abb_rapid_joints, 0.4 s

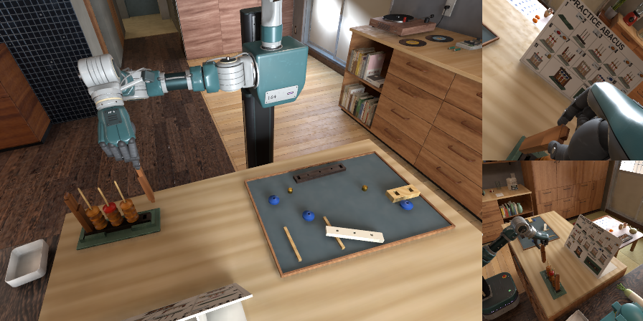R joints 95 101 -65 99 97 -81 -4, 399 -514 1032, 2 1 -100, 100 5 2, 12, tips 15 27 124, 15 64 125, 6 45 63, -10 43 57, -22 41 51. Torso joints 566. Base. Camera 977 -401 1444, -74 20 -64, 31 95 -6
MoveAbsJ [94.7,101.2,-65.4,98.7,96.8,-80.8,-3.8], vmax, fine, tool0;
g_MoveTo 12.3;
Set_thumb [14.9,27.4,124.3];
Set_index [15.0,64.2,125.3];
Set_middle [6.5,45.1,63.1];
Set_ring [-9.8,42.9,56.6];
Set_little [-22.0,41.4,51.4];
Set_torso [566.0];
Set_base [0.0,0.0,0.0];

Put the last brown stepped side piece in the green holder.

MoveAbsJ [92.1,104.2,-68.9,99.0,94.0,-74.7,-0.2], vmax, fine, tool0;
g_MoveTo 0.0;
Set_thumb [15.8,43.1,120.5];
Set_index [17.1,50.1,121.1];
Set_middle [6.5,45.2,64.3];
Set_ring [-10.7,42.6,56.8];
Set_little [-21.4,41.8,52.1];
